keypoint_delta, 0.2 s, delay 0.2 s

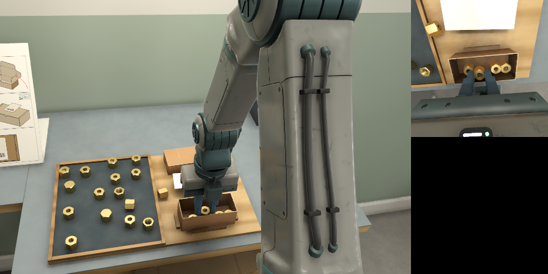R 56 647 518, 0 100 0, 97 0 23, 21. Base. Camera 1509, 6 65 76, 100 -9 0

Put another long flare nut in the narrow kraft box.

R490517496509501503492501499 B500500500
